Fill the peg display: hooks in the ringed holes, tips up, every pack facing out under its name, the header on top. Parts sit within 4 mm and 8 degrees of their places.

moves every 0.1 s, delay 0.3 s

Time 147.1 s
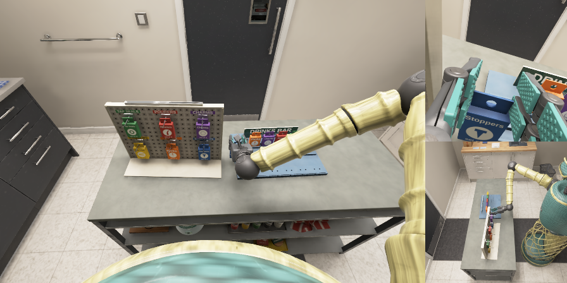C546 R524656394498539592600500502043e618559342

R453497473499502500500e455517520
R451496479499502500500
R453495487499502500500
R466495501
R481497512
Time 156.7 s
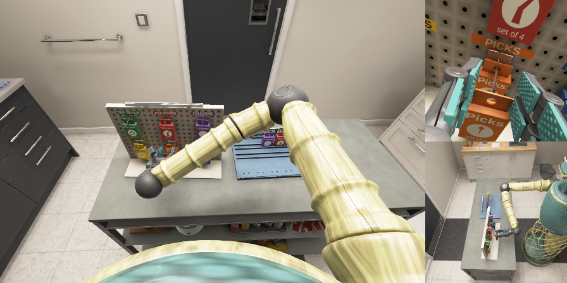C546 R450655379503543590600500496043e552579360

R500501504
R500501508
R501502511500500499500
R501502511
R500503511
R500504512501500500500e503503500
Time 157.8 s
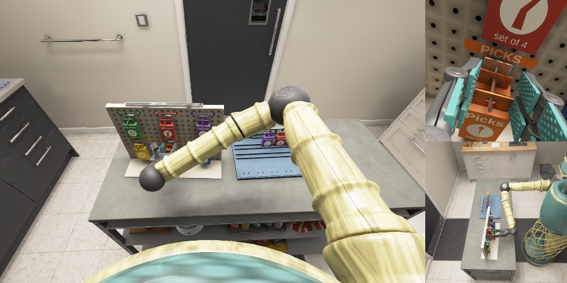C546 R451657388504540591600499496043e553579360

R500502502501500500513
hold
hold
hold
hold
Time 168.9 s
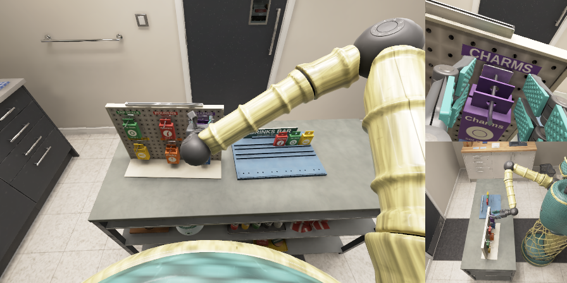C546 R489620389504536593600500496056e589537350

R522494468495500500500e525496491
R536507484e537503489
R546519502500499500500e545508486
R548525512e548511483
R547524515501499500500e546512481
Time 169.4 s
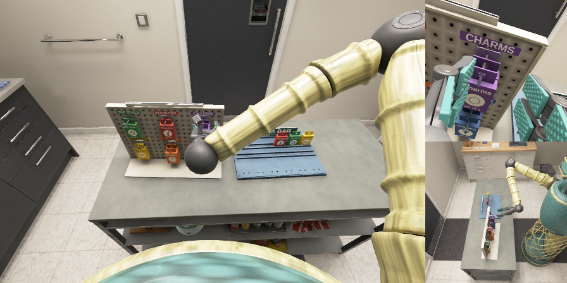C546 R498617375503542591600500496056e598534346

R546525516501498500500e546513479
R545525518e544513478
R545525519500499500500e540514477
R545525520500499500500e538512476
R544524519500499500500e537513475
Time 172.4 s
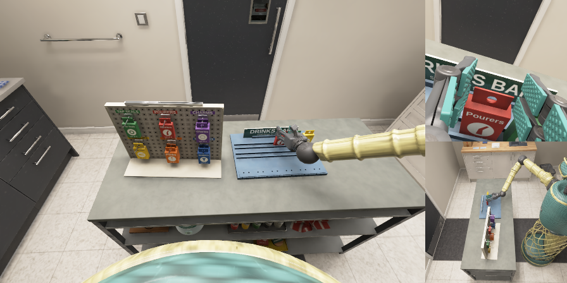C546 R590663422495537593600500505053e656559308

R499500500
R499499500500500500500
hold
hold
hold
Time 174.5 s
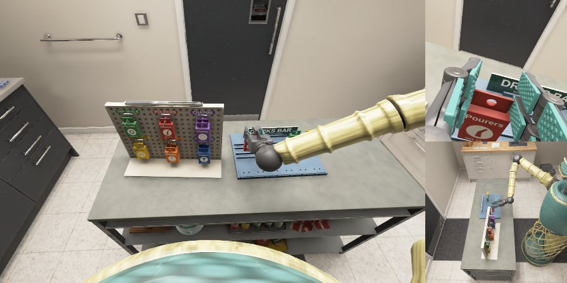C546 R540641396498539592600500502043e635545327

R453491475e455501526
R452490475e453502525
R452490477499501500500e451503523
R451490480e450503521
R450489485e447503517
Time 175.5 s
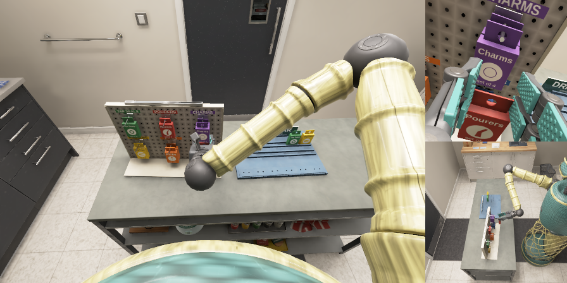C546 R488629373501542591600500499043e586544353

R450481505e458495502
R453481508500500500500e464496501
R467486514
R484493518
R496497513
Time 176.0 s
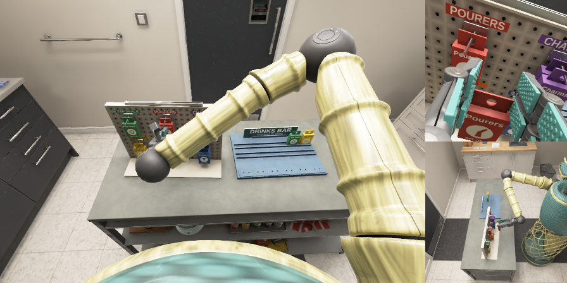C546 R457618373503543590600500497043e557543357

R500499505
hold
hold
R500501505
R501501510500500501500
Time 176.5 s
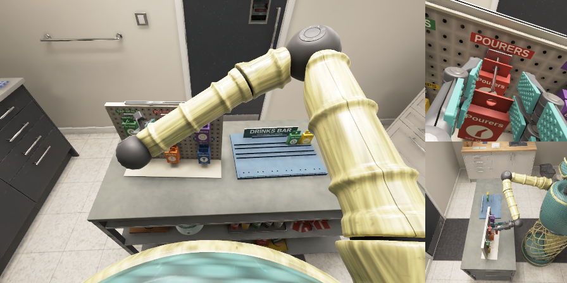C546 R450615379503543590600500497043e554542356

R501502512
R500503511
R500504511
R500504512501500500500e501505501
R501503511503500500500e500505501
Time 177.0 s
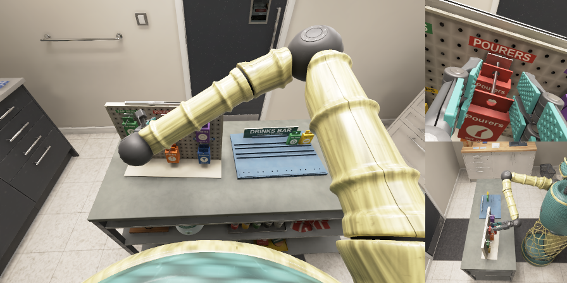C546 R450616383503543590600501497043e555542356

R501502509504500500500e497502500
R500501506504500500500e497501500
R499500505504500500500
R500501503
R500501502501500500513
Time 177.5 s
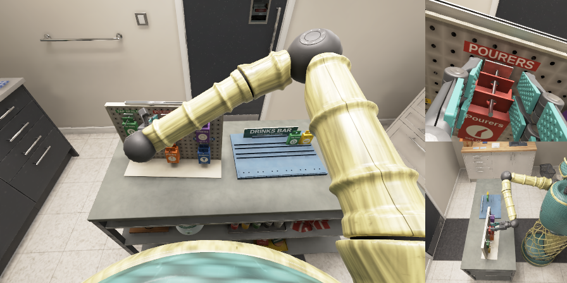C546 R451618389503539592600501496043e555543357

hold
hold
hold
hold
hold
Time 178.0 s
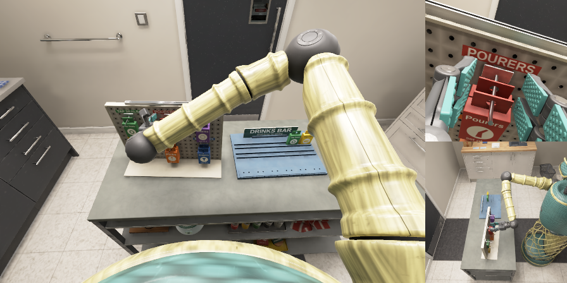C546 R451618390503536593600501496056e555544357

R500494486498500499500
R501488472497500499500
R508488463496500500500e507495499
R517493463496500500500
R532506474
R543517486499500500500e533504499
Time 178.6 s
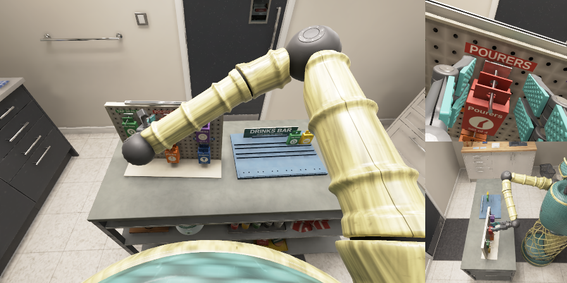C546 R451616384503538592600500497056e555541356

R548521494e539507498
R549521497500499500500e541507496
R549521499e544506495
R550521501e545507493
R549519504501500500500e546505491
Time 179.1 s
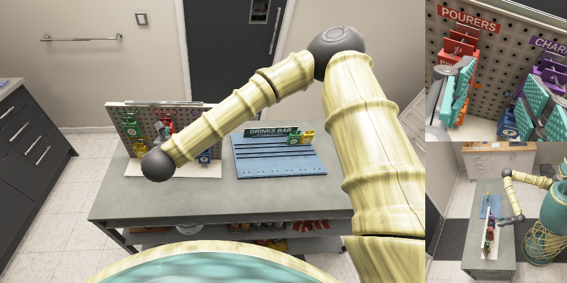C546 R471621372502542591600500498056e573543355

R549519507e546504488
R549518510e548503485
R548517513500499500500e548502482
R547515515e547500480
R548514517e548501477
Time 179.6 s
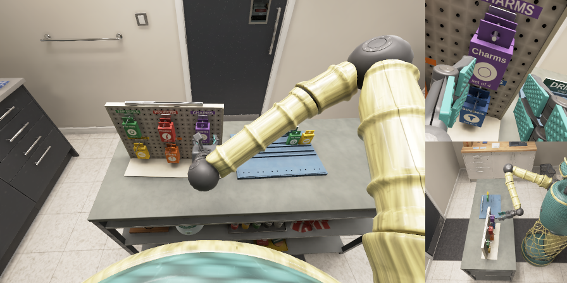C546 R498632374501540591600501499056e599546349

R548515518500500499500e546502476
R547514518500499499500e544501474
R546513518500499500500
R547514518
R548513518501499500500e538503471
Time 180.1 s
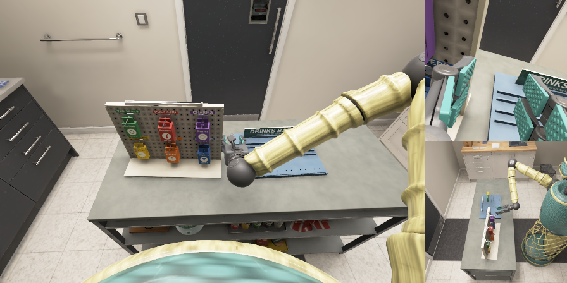C546 R524641383500540592600500501056e624546336

R548513518e537505470
R548513517e534505470
R548513517e532505470
R547512517500499500500
R548512517
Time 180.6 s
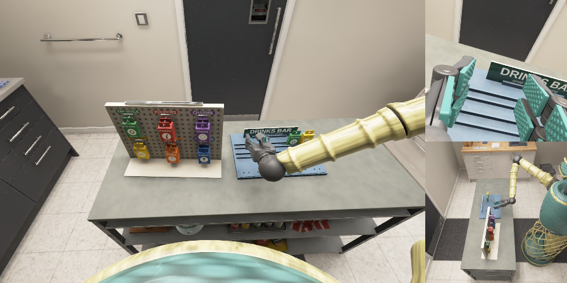C546 R551648393498539592600500502056e644548320

R548512516501499500500
R548512516e524508472
R547512516e521510474
R548512516500500500500e518510476
R548512516500499500500e516509478
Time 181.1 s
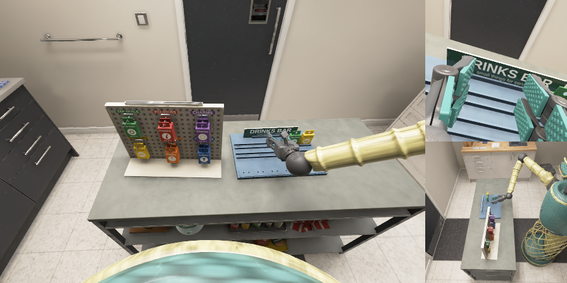C546 R577655402496538592600500504056e658552304

R546511516e514510480
R537509512
R526506508501500500500
R512501505
R503500501
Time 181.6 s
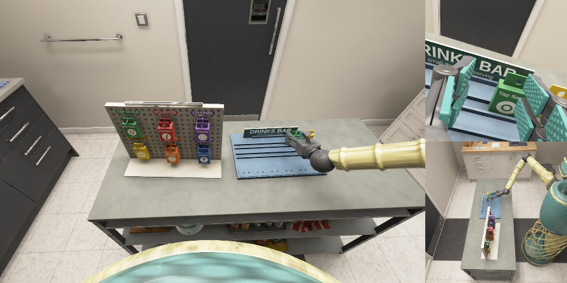C546 R603662411495538592600500505056e666557293

hold
hold
R499500512
R498500524499500499497
R497500528
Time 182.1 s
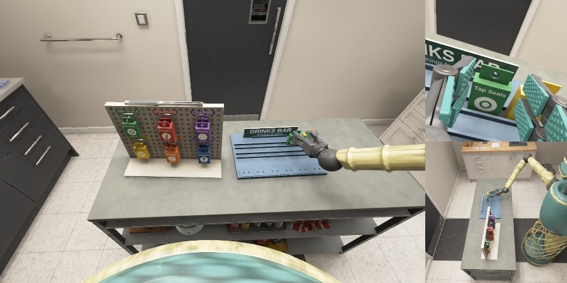C546 R609663412495537593600500505056e667558292

R497499524
R498499512
R499499503
hold
R499499500500500500488
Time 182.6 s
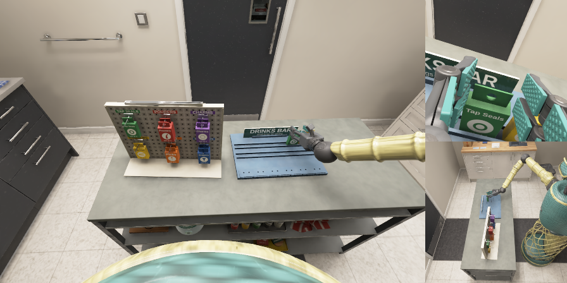C546 R608663424495538592600500505053e661557301

hold
hold
hold
hold
hold
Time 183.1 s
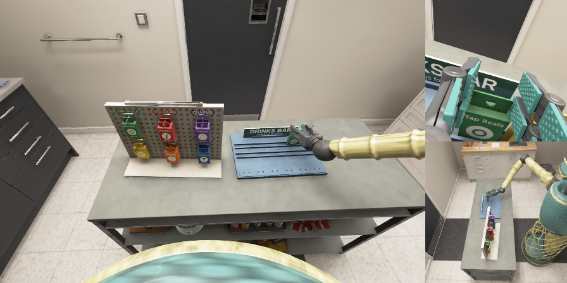C546 R608663424495538592600500505043e661556301

R498484499
R493470495e505482488
R478471485
R462481474
R454488471500501500500
R452491471e489491513
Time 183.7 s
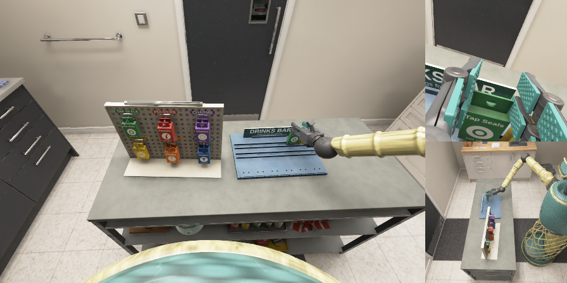C546 R607657423495538592600500505043e662553298

R452492471500501500500e487493516
R452491472e486493518
R451491474499500500500e482493521
R450491474e477494525
R450491475500501500500e476496527
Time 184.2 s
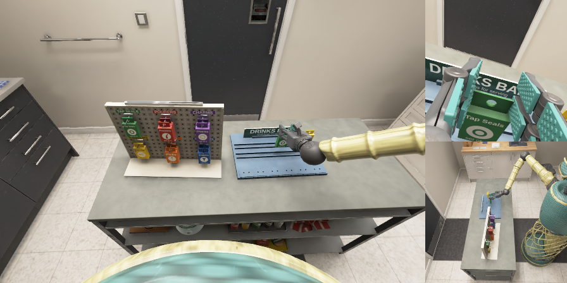C546 R581649407496538592600500504043e656545305

R450490476500501500500e473496529
R450491476e468496531
R449490478500501500500e464497533
R448491480499501500500e462499533
R449491481e459499532
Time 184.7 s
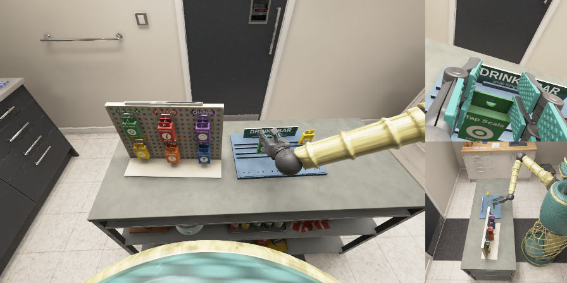C546 R554644393498539592600500503043e642542320

R449490481e457499531
R448490482500501500500e454502531
R447490484
R447489486
R447489487500500500500e449502524
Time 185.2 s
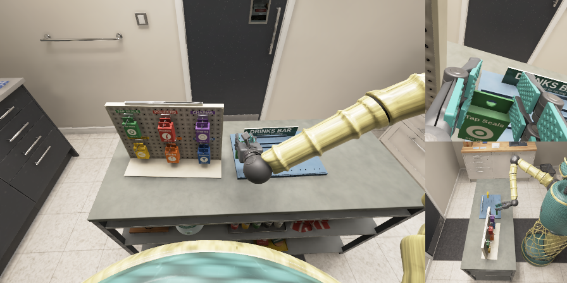C546 R526639382499540592600500501043e619542338

R447489487e447504521
R447490489500501500500e446503519
R446490491e446504516
R445489492e448503513
R446488493499500500500e451503510
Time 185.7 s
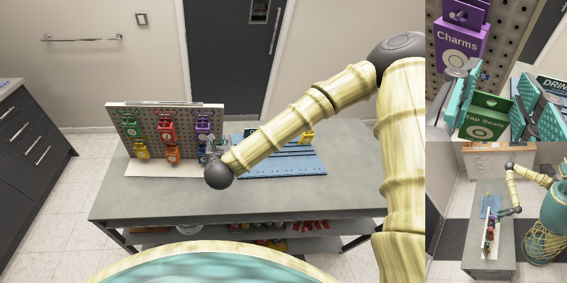C546 R497633375500541591600500500043e590543351

R446488494e449503507
R445489496500500501500e449502505
R445489497e451503503
R445488499500500500500e453503501
R446488500e454501499
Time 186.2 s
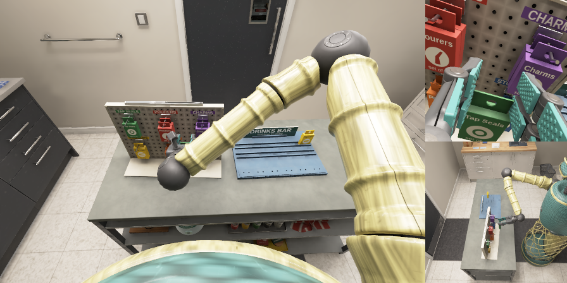C546 R470628372501542591600500499043e567544356

R446488501500500500500e454502497
R446488503e457503496
R445488505500500500500
R447488508
R450489510500500501500e462503492
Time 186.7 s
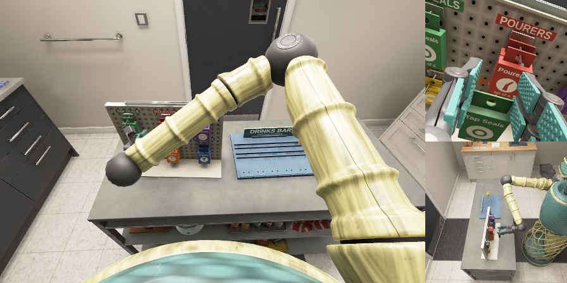C546 R440621371502542591600500498043e541545357

R465492516e477504495
R483496521e491502498
R496497515
hold
hold
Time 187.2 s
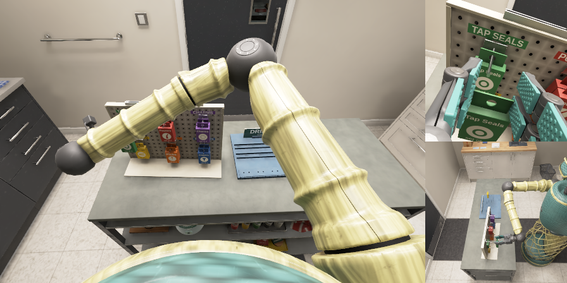C546 R414616377504543590600500496043e521547353

R500500500500500500500
R500501502
R500501506
R500502510
R500503512
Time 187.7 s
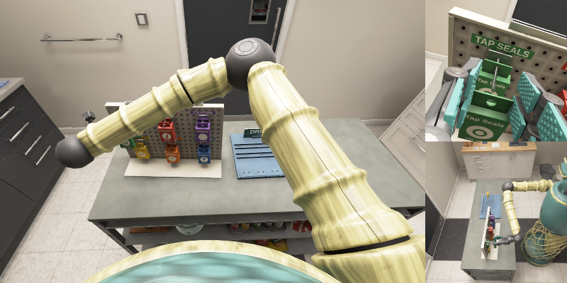C546 R412615380503543590600500497043e520547353

R501503512500500499500
R501504512
R500504511501500500500
R500503510502500500500
R500501509503500500500
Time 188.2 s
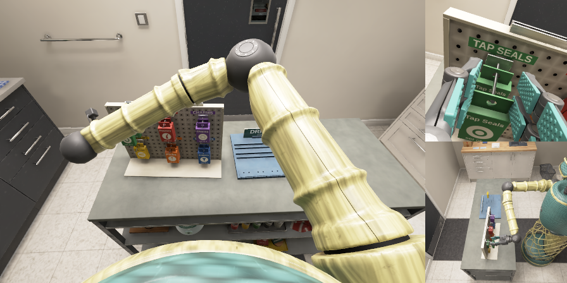C546 R412617385503543590600500496043e521547353

R500500507504500500500e498503500
R501501505504500500500
R501502503503500500500
R500501502502500500513
hold
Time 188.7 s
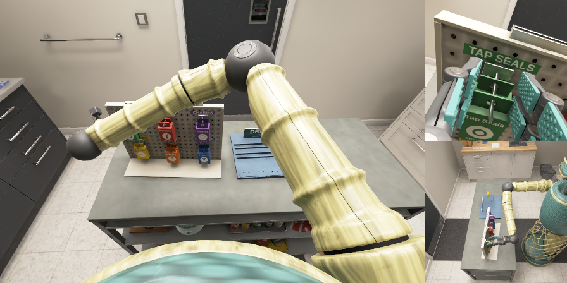C546 R412618391504539592600500496043e520548353

hold
hold
hold
hold
R500493486498500500500
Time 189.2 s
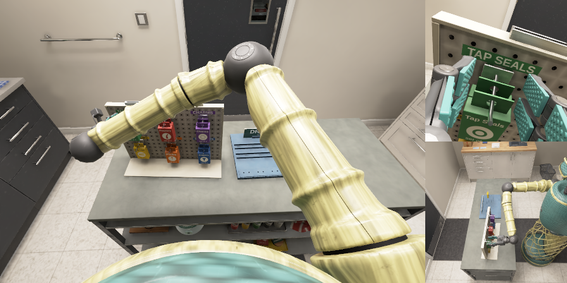C546 R413619392504536593600500496056e519549353

R501487471496500500500
R509487463496500501500e507491500
R520492463496500500500e516495503
R535501475e527497506
R547511488e536500508
R552516494500500500500
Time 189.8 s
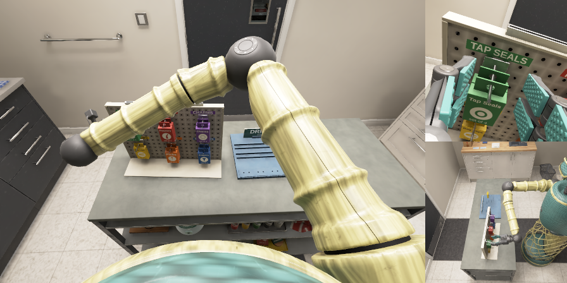C546 R414615382503540592600500496056e521546353

R553517495
R552515497501500500500e542500505
R553515498e544502504
R554516499500500500500e545501502
R553515500e545500500
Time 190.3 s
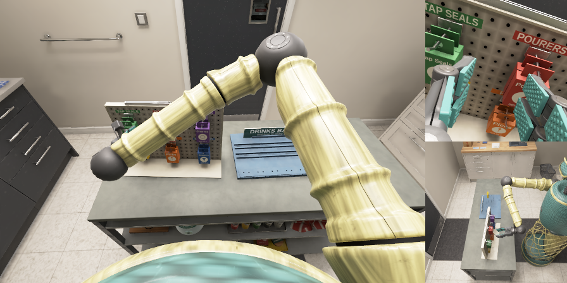C546 R440621373502542591600500498056e544545357

R553514502500500500500e546500498
R553514503e547500496
R553514504500500499500e547500494
R553514504e548500492
R552513505500500500500e549499490
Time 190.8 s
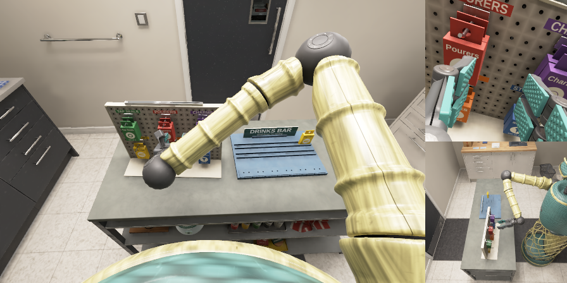C546 R469629373501541591600501499056e570545356

R551513506e550499488
R552513507500500500500e549499485
R552513508e549498482
R552512509500499500500e549499478
R552512510e549498476
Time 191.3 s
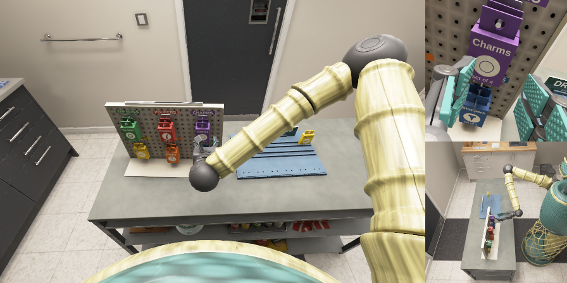C546 R498636376500541591600500500056e597545350

R551512510e547499475
R551512511500500499500e546500473
R551511512501499499500e546501470
R551511513
R551511513
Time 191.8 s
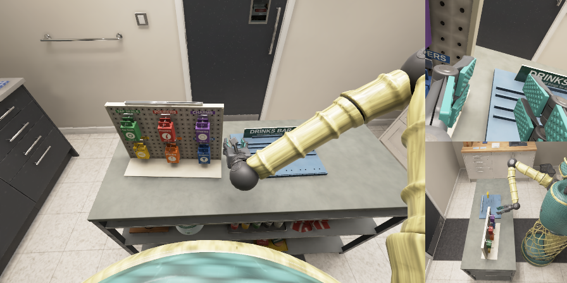C546 R527643381499540592600500501056e623544336

R551510514500500500500e540501466
R550510515e539504465
R550510515500499500500
R550510515
R550510516
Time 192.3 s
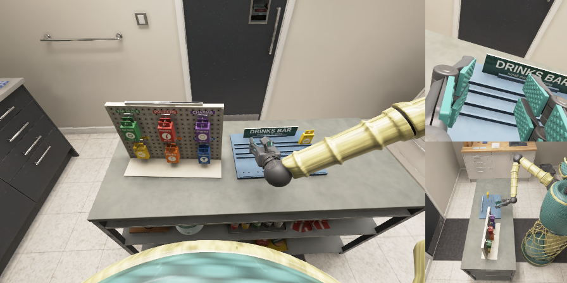C546 R555649388498539592600500502056e645545318

R550510517501500500500e526507469
R550510517e525509469
R550510517500499500500e521509471
R549509519500499500500
R549508519
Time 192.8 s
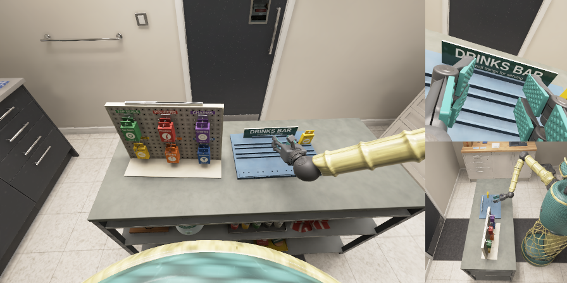C546 R583655397497538592600500503056e660548300

R548508519
R548508519501500500500
R547509519e511514484
R539507516500499500500e508513488
R526504511e506508491
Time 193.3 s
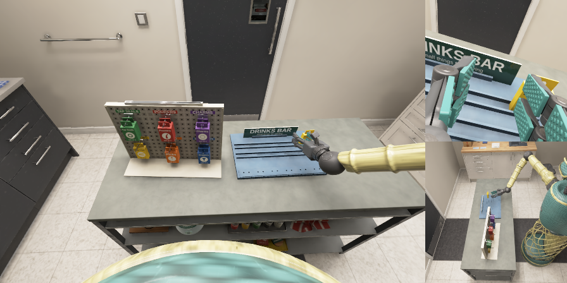C546 R608659406496538592600500504056e666551290

R512501505
R502499501
hold
hold
R499499512
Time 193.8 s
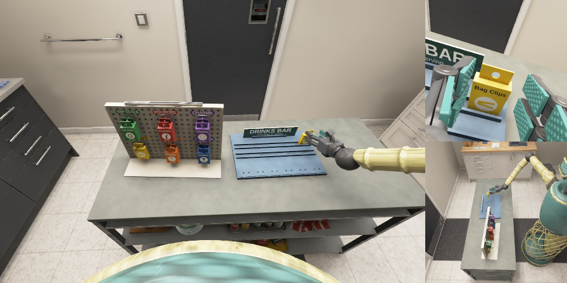C546 R626663414494538592600500506056e670557285

R498499523501501499497
R496500527
R497500523
R498498513500500500500
hold
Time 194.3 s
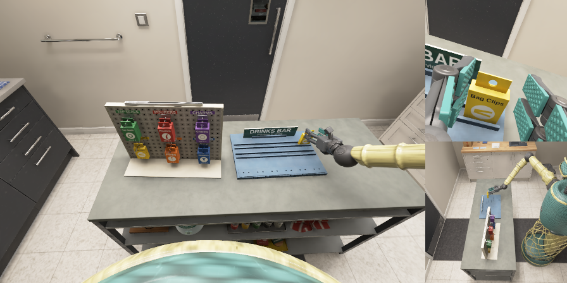C546 R626663420495537593600500505053e666557292

hold
R499499499500500500488
R499500500
hold
hold
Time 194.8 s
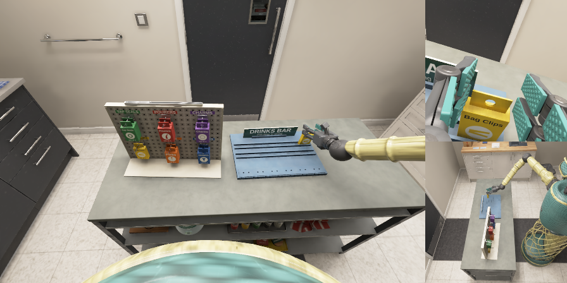C546 R625663425495537593600500505053e665556294

hold
hold
R498484498
R493471496
R475474487
R458488478e494485505
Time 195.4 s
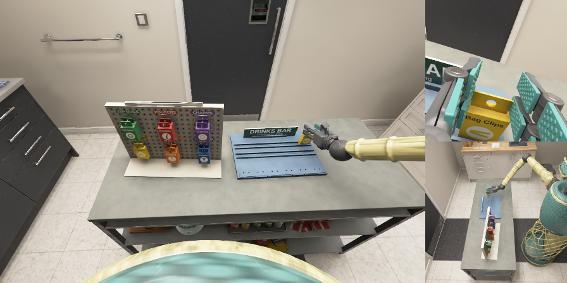C546 R625663424495537593600500505043e665556294

R450496475499501500500e491490511
R450500474
R450499474500501500500
R450499474
R449500475e484497522
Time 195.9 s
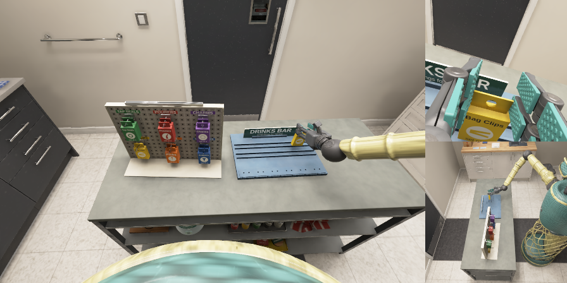C546 R605654414496538592600500504043e662547296

R449500476499500500500e483499523
R449500475
R450500476500501500500
R449500478500501500500
R448501478e470506533
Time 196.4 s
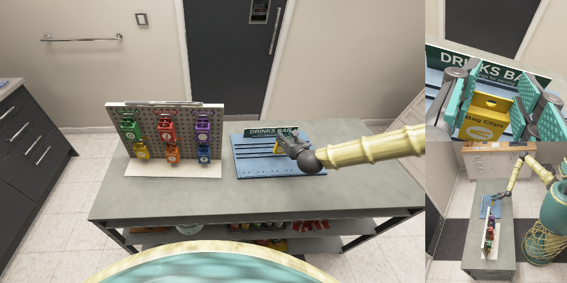C546 R577654400497539592600500503043e653544309

R448500479e470507532
R449500479499500500500e464509533
R448500480499501500500e462510534
R447501481e459513534
R447501482e455513533
